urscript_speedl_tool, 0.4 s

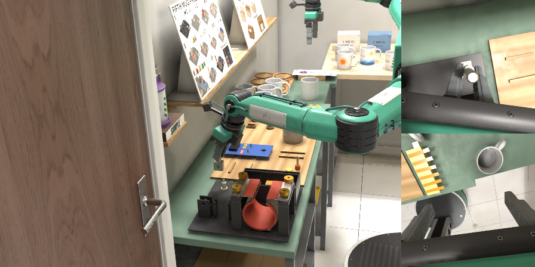R 452 542 2247, 0 100 0, 39 0 92, 110. L 9 713 1485, -33 91 26, 61 0 79, 16. Base. Camera 849, -3 39 92, 100 7 0

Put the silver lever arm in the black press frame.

speedl(in_tool([0.000, -0.001, 0.000, 0.00, 0.00, 0.00]), a=5) # right
rq_move(0) # right
speedl(in_tool([-0.084, -0.250, -0.053, 0.00, 0.00, 0.00]), a=5) # left
rq_move(253) # left
set_base([0.000, 0.000, 0.000])
